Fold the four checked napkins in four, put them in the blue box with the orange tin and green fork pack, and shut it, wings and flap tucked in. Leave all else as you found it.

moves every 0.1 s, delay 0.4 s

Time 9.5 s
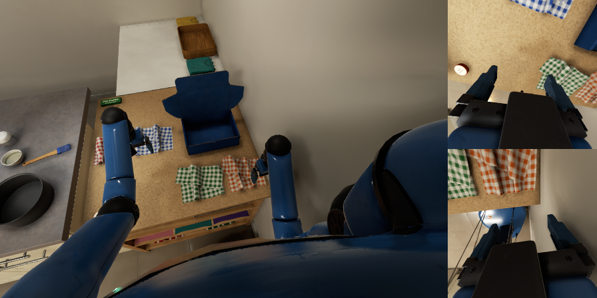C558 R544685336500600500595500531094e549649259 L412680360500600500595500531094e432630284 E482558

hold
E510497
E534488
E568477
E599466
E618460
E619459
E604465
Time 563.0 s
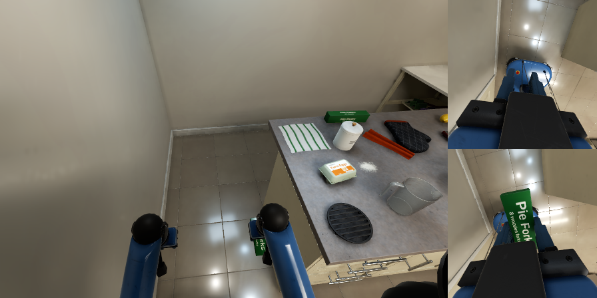C546 R534679319498599516600501509044e557652240 L453679312499599516600500509031e446653230 E494546

B481500500
B484500500
B487499500
B491500500
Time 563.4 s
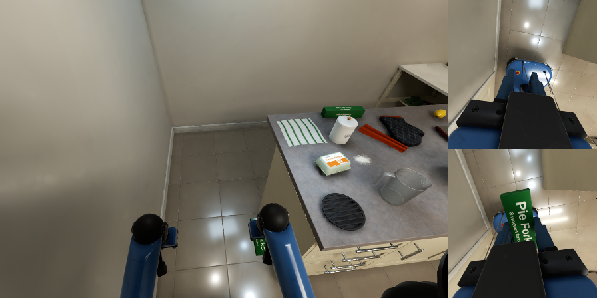C546 R534679319498599516600500509044e557652240 L454679312499599516600500509031e446653230 E494546

B495500500
hold
B497497500
B494493500
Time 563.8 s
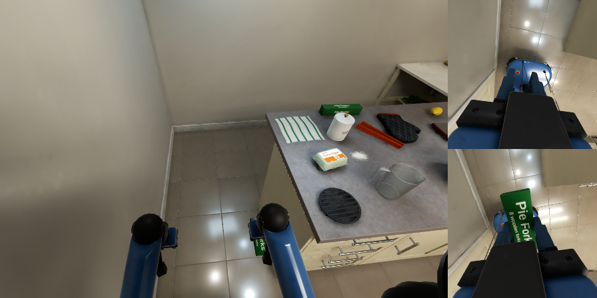C546 R534679319498599516600501509044e557652240 L453679312499599516600500509031e446653230 E494546

B489489500
B485484500
B481480500
B479476500
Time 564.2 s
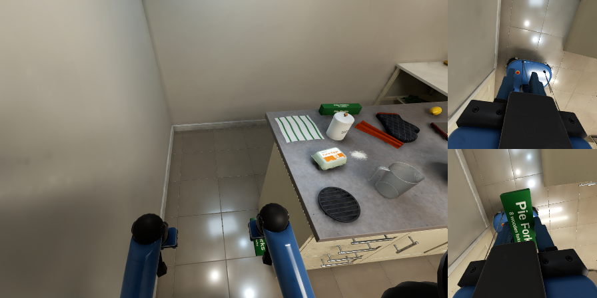C546 R534679319498599516600500509044e558652239 L454679311499599516600500509031e447652229 E494546

B476473500
B472470501
B470468501
B469466500
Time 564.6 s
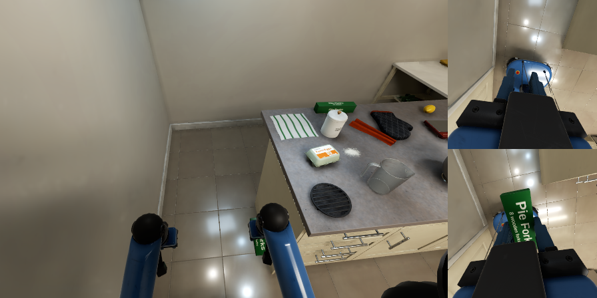C546 R534679319498599516600500509044e557652240 L454679312499599516600500509031e446652230 E494546

B467464500
B466463500
B466463500
B466463500
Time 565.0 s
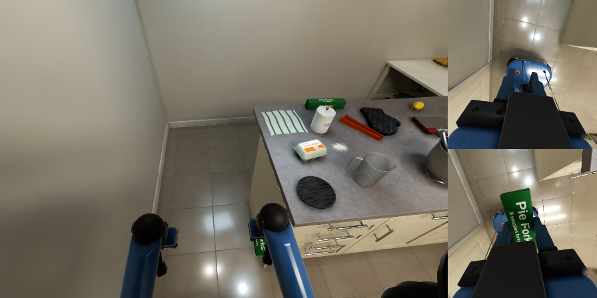C546 R534679319498599516600500509044e557652239 L454679312499599516600500509031e446652229 E494546

B466464500
B468465500
B470467501
B472469501
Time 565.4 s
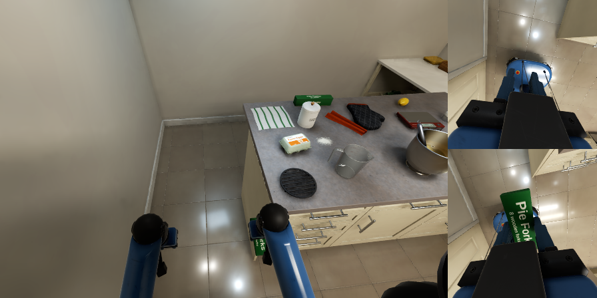C546 R534679319498599516600501509044e557652240 L453679312499599516600500509031e446652230 E494546

B474472500
B477475500
B480479500
B484483500
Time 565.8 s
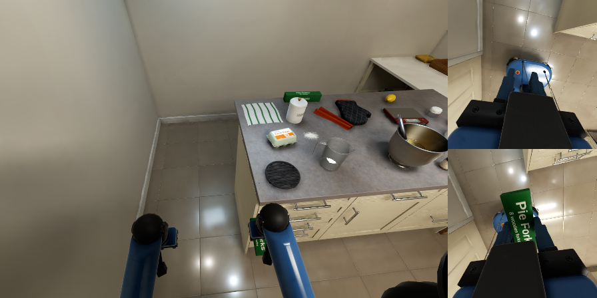C546 R534679319498599516600501509044e557652240 L453679312499599516600500509031e445653230 E494546

B488487500
B492492500
B496496500
hold
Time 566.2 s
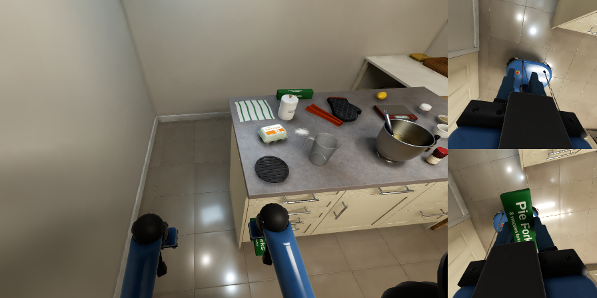C546 R533679319498599516600501509044e556652240 L453679312499599516600500509031e445653230 E494546

hold
hold
hold
hold
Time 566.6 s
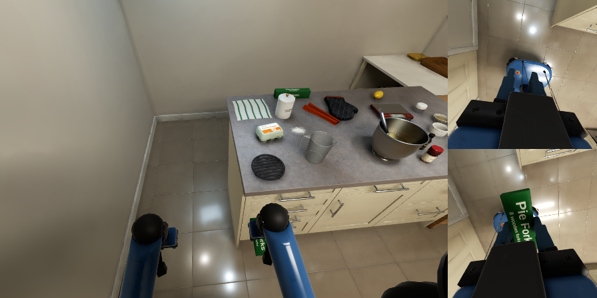C546 R534679319498599516600501509044e557652240 L453679312499599516600500509031e446653230 E494546

hold
B500499500
B500497500
B500494500
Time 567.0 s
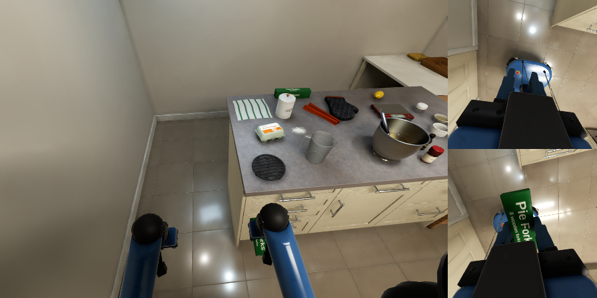C546 R534679319498599516600501509044e557652239 L454679312499599516600500509031e446652229 E494546

B500491500
B501488500
B501485499
B500482499
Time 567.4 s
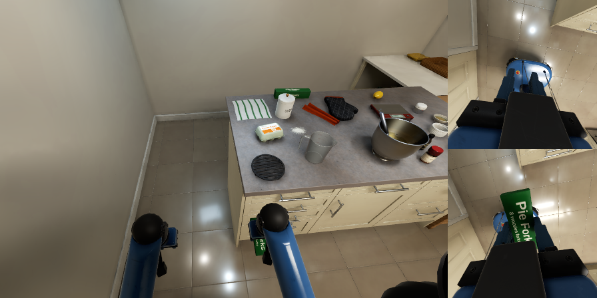C546 R534679319498599516600500509044e558652239 L454679312499599516600500509031e447652230 E494546

B500480500
B501477500
B501474499
B501471499
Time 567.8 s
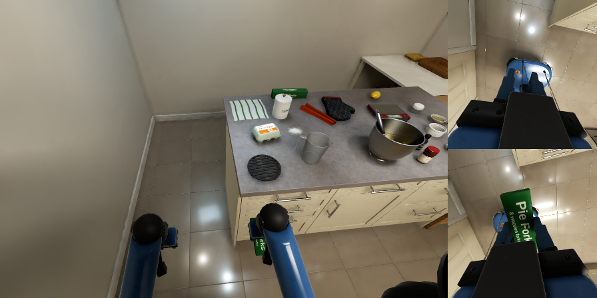C546 R534679319498599516600500509044e557652239 L454679312499599516600500509031e446652229 E494546

B501469499
B501466499
B500464500
B501462500
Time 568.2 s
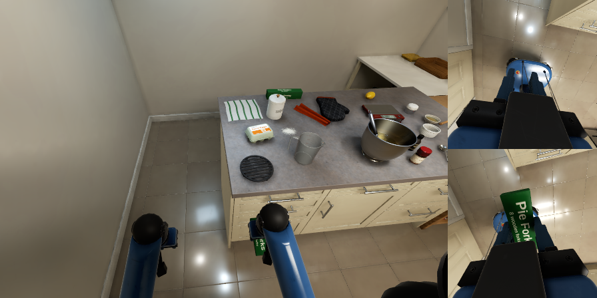C546 R534679319498599516600500509044e558652240 L454679312499599516600500509031e446652230 E494546

B501460499
B501458499
B501455499
B501453499
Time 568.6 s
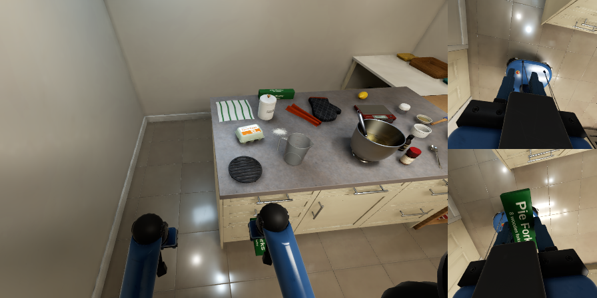C546 R534679319498599516600500509044e557652240 L454679312499599516600500509031e446652230 E494546

B501451499
B501449498
B502448498
B502446499
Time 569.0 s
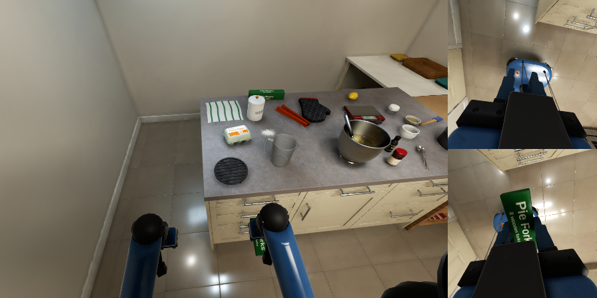C546 R534679319498599516600500509044e557652239 L454679312499599516600500509031e446652229 E494546

B501445499
B501444499
B502442499
B502441499
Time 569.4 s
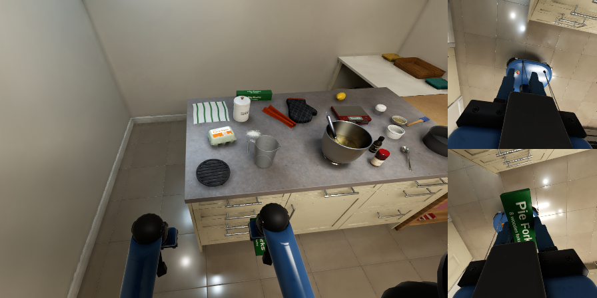C546 R534679319498599516600500509044e557652240 L454679312499599516600500509031e446652230 E494546

B501440498
B501439498
B502439499
B502438499
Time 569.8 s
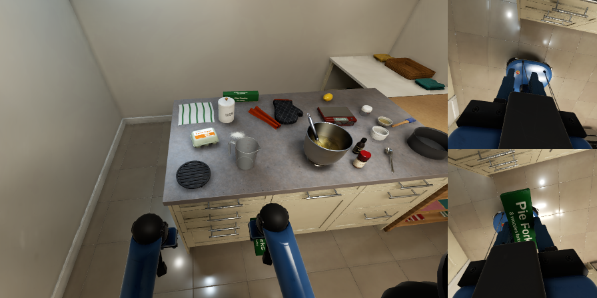C546 R534679319498599516600500509044e557652240 L454679312499599516600500509031e446652230 E494546

B501437498
B501437498
B502437499
B502437499
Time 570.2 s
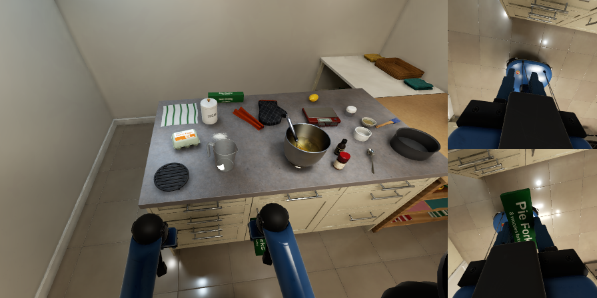C546 R534679319498599516600501509044e557652240 L454679312499599516600500509031e446652230 E494546

B501437498
B501438498
B502438499
B502438499
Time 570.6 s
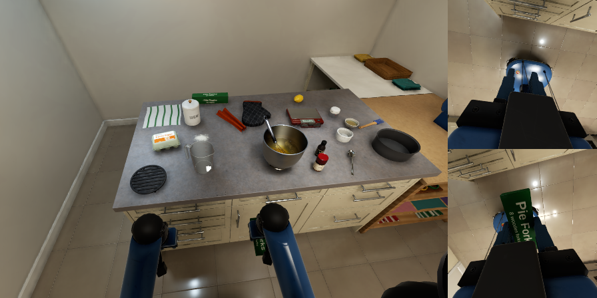C546 R534679319498599516600501509044e557652240 L453679312499599516600500509031e446652230 E494546

B501439499
B501440498
B502440498
B502441499
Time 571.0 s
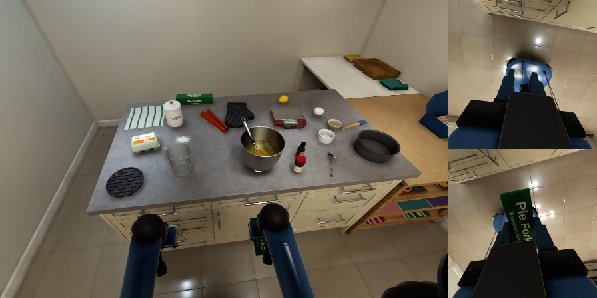C546 R534679319498599516600501509044e557652240 L454679312499599516600500509031e446652230 E494546

B501443499
B501444499
B502445499
B502447499
